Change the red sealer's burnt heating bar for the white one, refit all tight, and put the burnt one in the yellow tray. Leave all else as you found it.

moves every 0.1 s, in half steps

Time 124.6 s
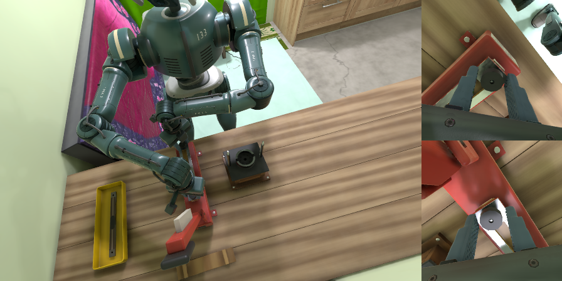C558 R459677304500600500401500512037e392620339 L445677355500600500565500576036e519625368

hold
hold
R500500500500512500486 L500500500500512500486
R500500500500528500500 L500500500500528500500
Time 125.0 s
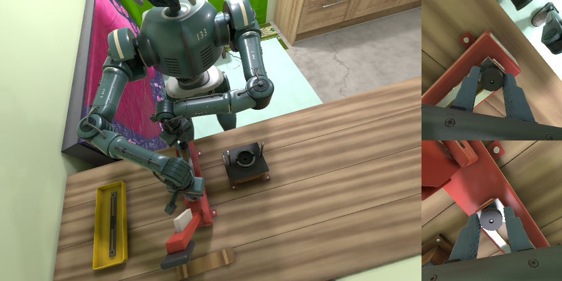C558 R459677304500600500402500518028e393620339 L445677355500600500570500571028e519625368

R500500500500562500500 L500500500500560500500
R500500500498592499500e498502501 L500500500500592500500
R500500500498606499500 L500500500500606500500
R500500500499608498495 L500500500500608500500
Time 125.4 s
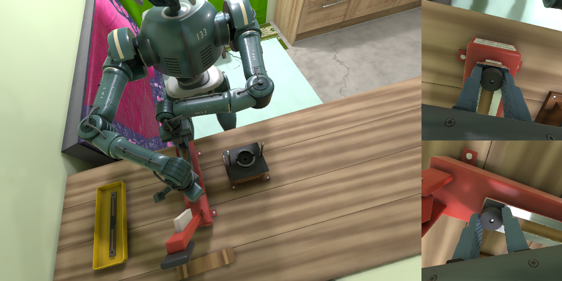C558 R459677303500600500435500576027e393621339 L445677355500600500599500512027e519624368

R500500500499608498500e500500500 L499500498500608500500e501484498
R498500501499608498500 L499500498500608500500
R498500501499608498500 L499500498500608500500
R498500501500610500500 L499500498501610502500
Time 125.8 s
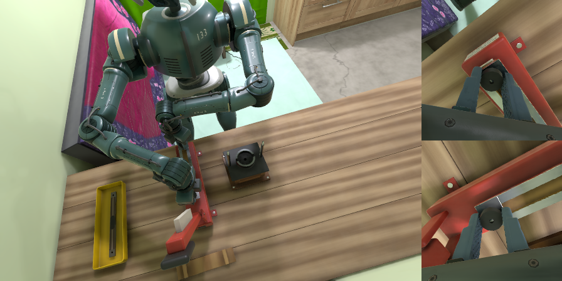C558 R459677303500600500511500599027e393622339 L445677355500600500576500436027e519621367

R498500501500610500500e500498500 L499500498501608502500
R499500502498608501500 L500500500500608500500
R499500502498608499500 L500500500498610501500
R499500502499608498500 L500500500498608501500e498488499
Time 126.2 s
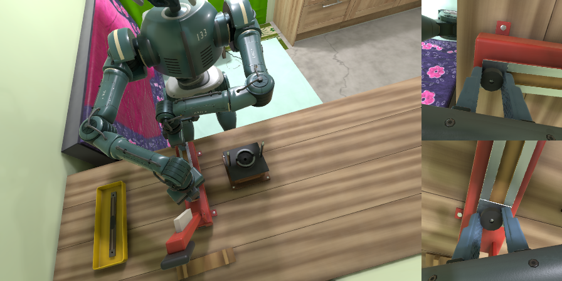C558 R459677303500600499580500560027e393622339 L445677355500600500505500400027e519621367

R499500502500608500500 L499500498500608500500
R499500502500610500500 L499500498500610500500
R501500502499610498500e500504500 L500500500500610500500
R501500504499608498500 L500500500501608502500
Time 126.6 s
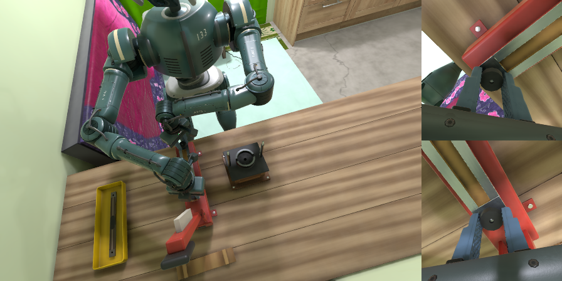C558 R459677303500600499600500492027e393623340 L445677355500600500438500422027e519619367

R501500504499608498500 L500500500501608502500e502492499
R501500504499608498500 L499500498500608500500
R501500504499608498500 L499500498498608501500
R501500504499608498500e500502500 L499500498498608501500
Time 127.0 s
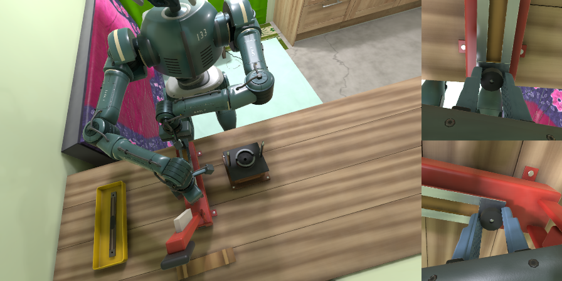C558 R459677303499600500563500422027e393625340 L445677355500600500400500491027e519618367

R501500502499608498500 L499500498500610500500
R502500501499602498500 L499500498500602500500
R502500501498562499500 L499500498501562502500
R502500501498522499500 L499500498499524502500
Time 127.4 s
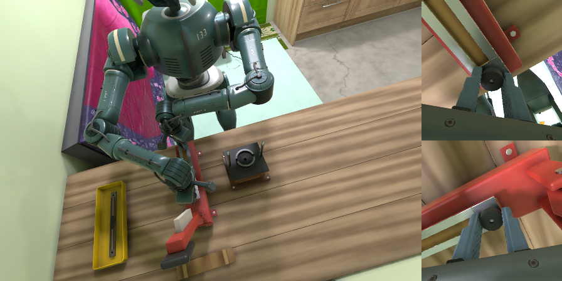C558 R459677303499600500499500400027e394626340 L445677355500600500417500557027e519618367

hold
R502500501499500498500
R502500501499492498510 L498500499500490500510
R502500501500452500509 L498500499500452500500e500496500
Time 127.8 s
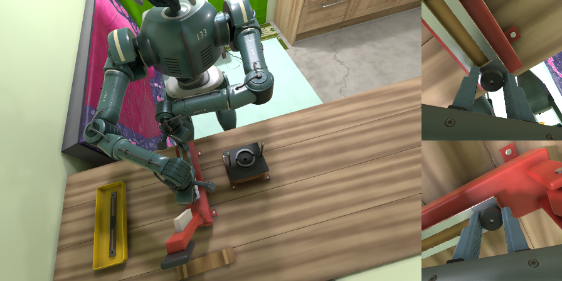C558 R459677303500600500505500400031e393626340 L445677354500600500414500551036e519618367

R502500501500410500500 L501500502500412500500
R500498500500392500500 L501500502500392500500
R498500501502390501500e498488499 L500500500500388500500
R500500500502390501500 L500500500500390500500
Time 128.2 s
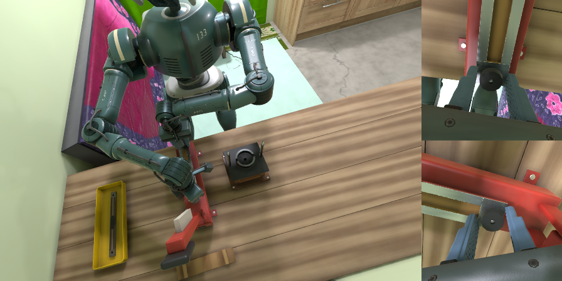C558 R459677304500600500568500427036e393625340 L445677355500600500401500484037e519618367

R500500500500390500500 L500500500500390500500e500500500
R500500500500388500500 L500500500500390500500
R499498498501388502500 L500500500499390498500
R502500499501390502500 L500500500499388498500
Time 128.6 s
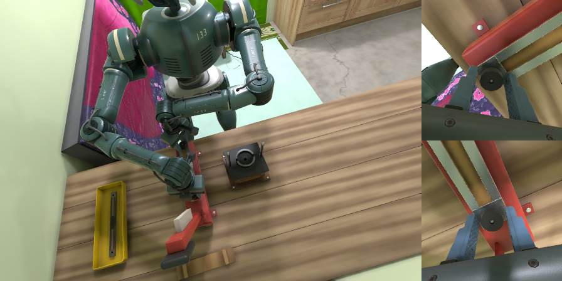C558 R459677303500600500600500502036e393624340 L445677355500600500445500416037e519619367

R500500500501390502500e499490498 L500500500500390500500e498504501
R498500501502390501500 L500500500500390500500
R500500500502390501500 L500500500500388500500
R500500500500388500500 L500500500500388500500e500502500
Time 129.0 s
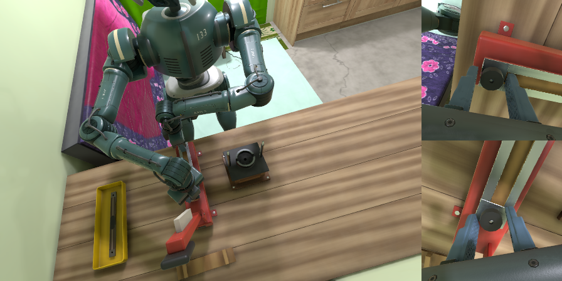C558 R459677304500600500566500575036e393622340 L445677355500600500526500403037e519621367

R500500500500388500500 L500500500500390500500
R500500500501390502500e498492501 L500500500500390500500
R502500499501390502500 L500500500500390500500
R500500500501388502500 L500500500500388500500
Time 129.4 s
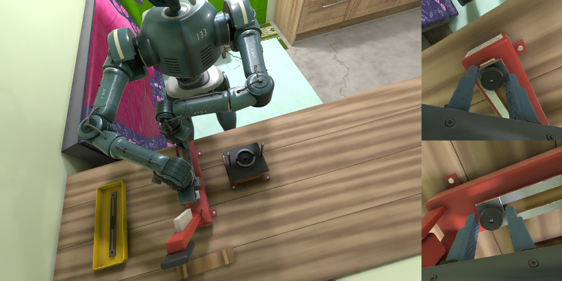C558 R459677303500600500478500598036e393621339 L445677355500600500593500463037e519622367

R500500500502390501500 L500500500500390500500
R500500500502388501500e499492498 L500500500500388500500e501506502
R500500500500388500500 L500500500500388500500
R498500501500390500500 L500500500500390500500
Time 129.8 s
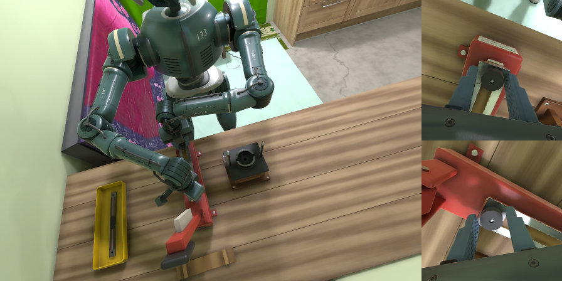C558 R459677304500600500413500549036e393620339 L445677355500600500590500544037e519624367

R500500500501398502500 L500500500500396500500
R500500500501434502500 L500500500500434500500
hold
hold
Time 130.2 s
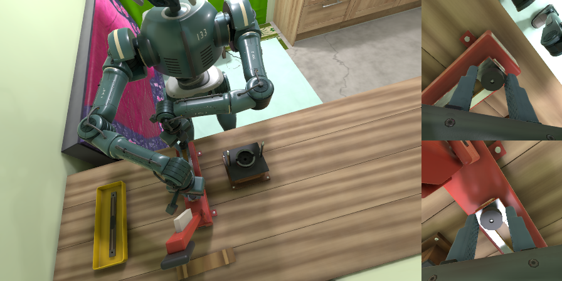C558 R459677304500600500401500512036e393620339 L445677355500600500566500576037e519626368

L500500500500500500500
hold
R500500500500502500486 L500500500500502500485
R500500500500510500500 L500500500500512500500
R500500500499526498500e500494500 L500500500500528500500e501490498
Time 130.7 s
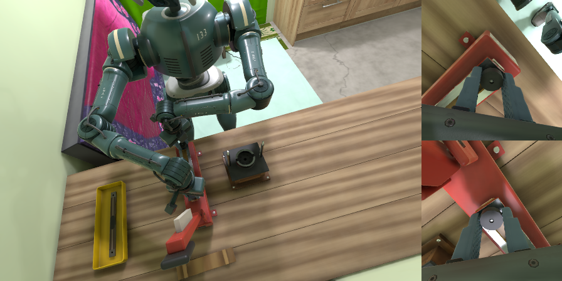C558 R459677304500600500401500515027e393620339 L445677355500600500568500573027e519626368

R500500500499560498500 L500500500500560500500
R500500500499592498500 L500500500500592500500
R500500500500608500500 L500500500500606500500
R500500500500610500500e502498499 L500500500500608500500
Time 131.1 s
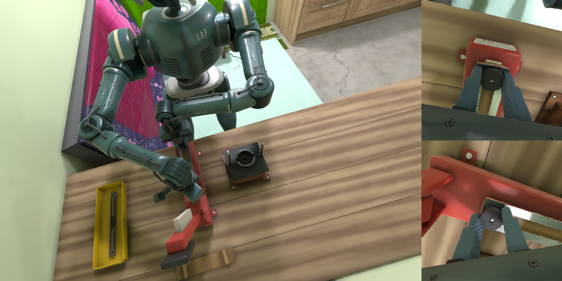C558 R459677304500600500435500576027e393621339 L445677355500600500599500512027e519624367

R498500501499608498500 L500500500500608500500e499486498
R498500501498608499500 L500500500500608500500
R498500501498610501500 L500500500500610500500
R498500501500608500500 L499500498500610500500
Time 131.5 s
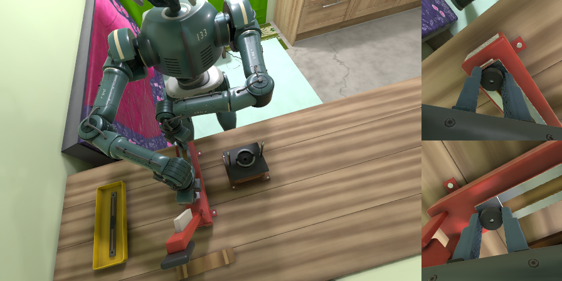C558 R459677303500600500511500599027e393621339 L445677355500600500576500435027e519622367

R498500501499608498500 L499500498500608500500
R499500502499610498500 L500500500501608502500e498488499
R499500502500610500500 L500500500501608502500
R499500502500608500500e500500500 L500500500500608500500
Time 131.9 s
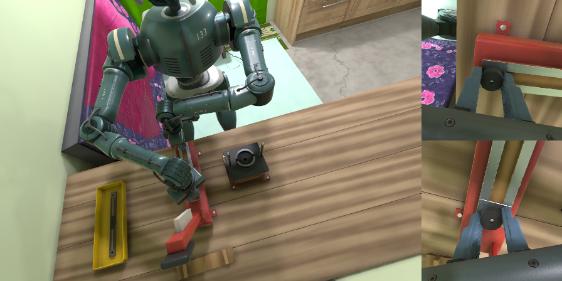C558 R459677303500600500580500560027e393623340 L445677355500600500505500400027e519620367

R499500502500608500500 L500500500500608500500
R499500502500608500500 L498500501500610500500
R499500504499608498500 L498500501500610500500
R501500504499608498500e498504501 L498500501500608500500e500490500
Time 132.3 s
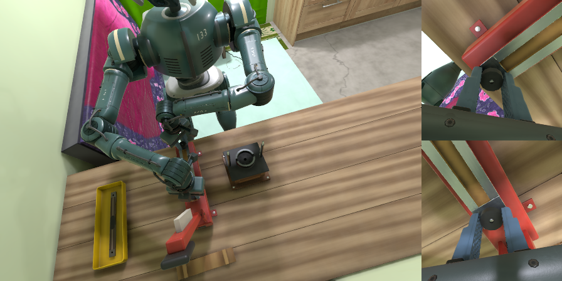C558 R459677303500600500598500482027e393624340 L445677355500600500430500428027e519619367

R501500504499608498500 L500500500500608500500
R501500504499608498500 L500500500500608500500
R501500504499610498500 L500500500500610500500
R501500502499608498500e502504499 L498500501500610500500
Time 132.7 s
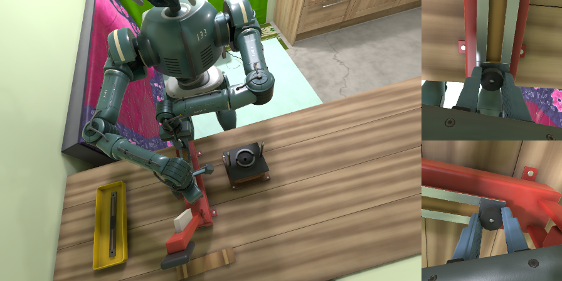C558 R459677303500600499554500416027e393625340 L445677355500600500400500502027e519618367

R501500502499608498500 L498500501500608500500
R501500502499600498500 L500500500500600500500e496492499
R502500501499564498500 L500500500500564500500
hold
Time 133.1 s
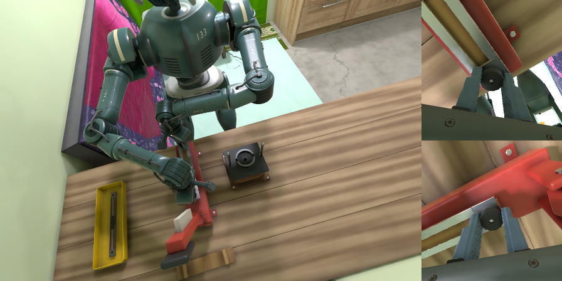C558 R459677303500600500500500400027e393626340 L445677355500600500417500555027e519617367

L500500500500504500500
R501500502500500500500
hold
R502500501500492500510 L500500500500492500510
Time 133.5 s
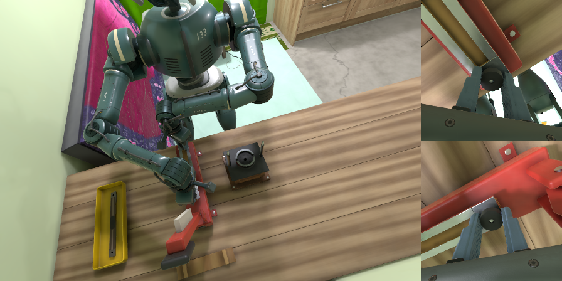C558 R459677303500600500499500400027e393626340 L445677355500600500417500556027e519617367

R502500501500452500500 L500500500500452500500
R501500502500410500500 L500500500500412500500
R500500500500392500500 L500500500500394500500e500502500
R499500498501390502500 L500500500500390500500
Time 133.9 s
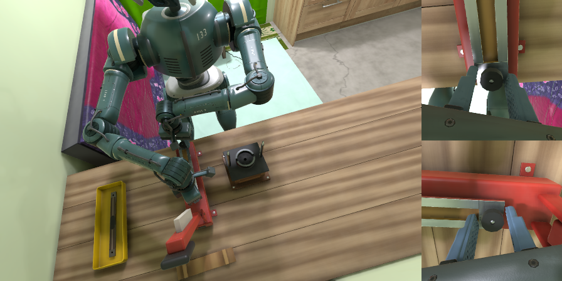C558 R459677304500600500560499420037e393626340 L445677355500600500400500496037e519618367

R499500498501388502500e499486498 L500500500500388500500
R500500500502388501500 L500500500500388500500
R498500501502390501500 L500500500499388498500e500498500
R500500500500390500500 L500500500499388498500
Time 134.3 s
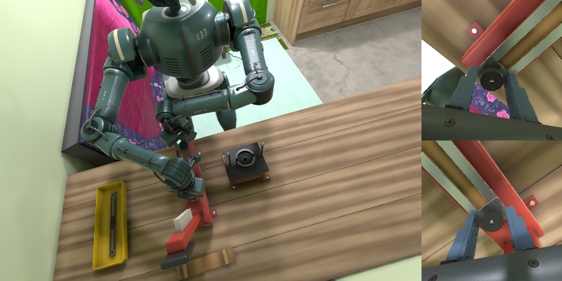C558 R459677304500600500598500481037e393624340 L445677355500600500429500429037e519618367

R500498500500390500500 L500500500500390500500
R500500500501390502500e501488498 L500500500500390500500
R500500500501388502500 L500500500500388500500
R500500500502388501500 L498500501500388500500
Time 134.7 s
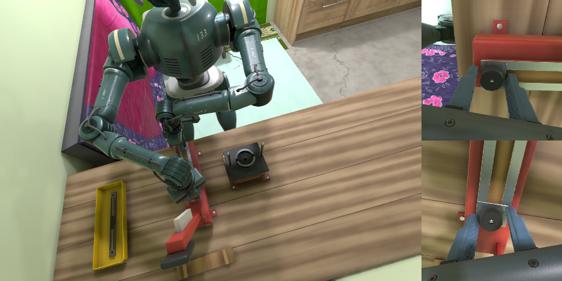C558 R459677304500600500573500568037e393622339 L445677355500600500516500401037e519620367

R500500500501390502500 L500500500500390500500e500500500
R500500500501390502500 L500500500500390500500
R500500500501388502500 L500500500500390500500
R500500500502388499500e501492498 L500502500500390500500
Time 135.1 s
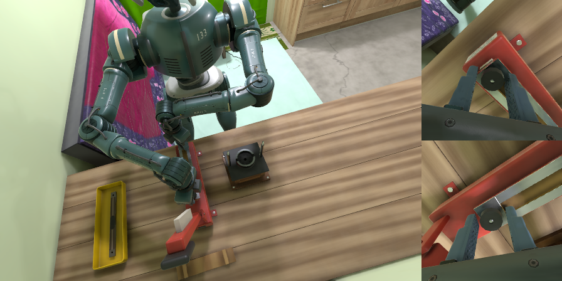C558 R459677303500600500509500600037e393622339 L445677355500600500577500436037e519621367

R500500500502390499500 L502500499500388500500
R498500501501390502500 L500500500500388500500e502506501
R500500500501390502500 L498500501500390500500
R502500499500388500500 L500500500500390500500
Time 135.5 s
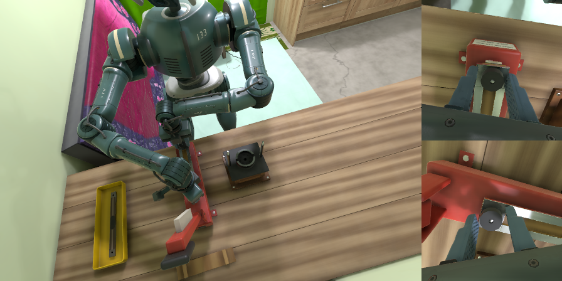C558 R459677304500600500425500566037e393620339 L445677355500600500597500525037e519623367

R500500500500390500500 L500500500500390500500
R500500500501396502500 L500500500500396500500e498506501
R500500500501434502500 L500500500500436500500
L500500500500476500500
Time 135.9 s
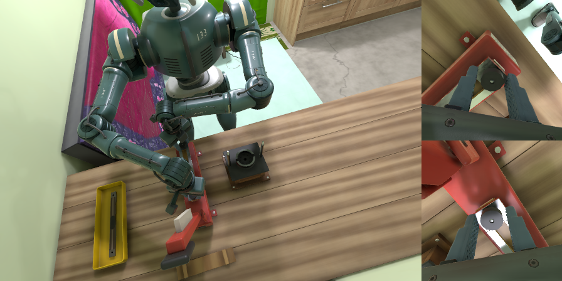C558 R459677304500600500401500512037e393620339 L445677355500600500566500575037e519625368

hold
hold
R500500500500512500485 L500500500500512500485
R500500500500528500500 L500500500500530500500
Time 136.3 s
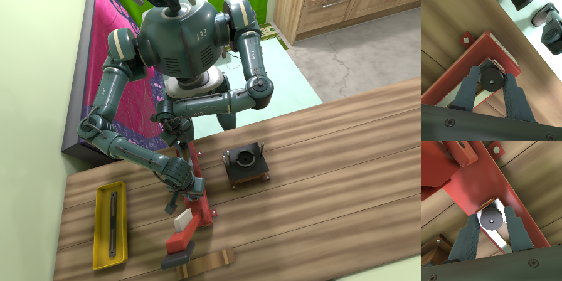C558 R459677304500600500402500518029e393620339 L445677355500600500570500571028e519625368

R500500500499560498500e496498501 L500500500500562500500
R500500500499592498500 L499500498500592500500
R500500500499606498500 L499500498500604500500
R500500500499608498500e498502501 L499500498500608500500
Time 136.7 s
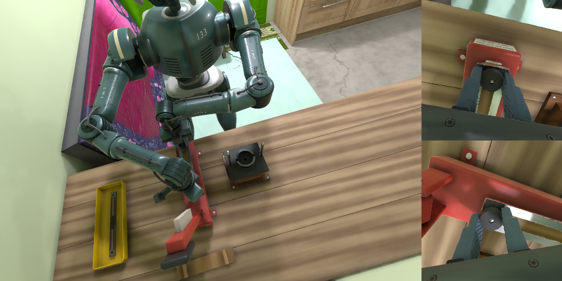C558 R459677303500600500435500576027e393621339 L445677355500600500599500512027e519623367

R500500500498608499500 L499500498501610502500
R498500501498608501500 L499500498501608502500
R498500501499610498500e500502500 L499500498500608500500e501486498
R498500501499610498500 L499500498500610500500
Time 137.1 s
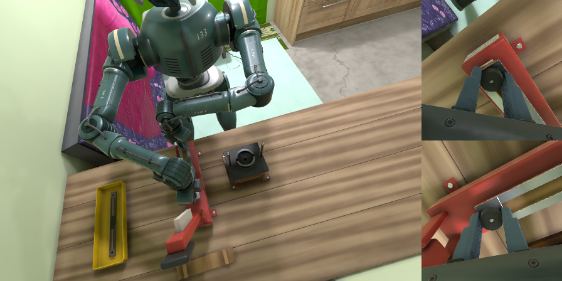C558 R459677303500600500511500599027e393621339 L445677355500600500576500436027e519621367

R498500501499610498500 L498500499501610502500
R499500502500608500500 L498500499501608502500
R499500502500608500500e500500500 L498500499501608502500
R499500502500608500500 L498500499501608502500e498488499
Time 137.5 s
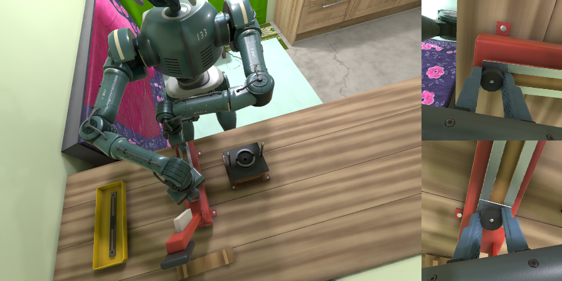C558 R459677303500600500573500568027e393622339 L445677355500600500516500401027e519620367

R499500502500610500500 L498500499501610502500
R499500502499608498500 L498500499501610502500
R501500502499608498500 L498500501501608502500
R501500502499608498500 L498500501500608500500
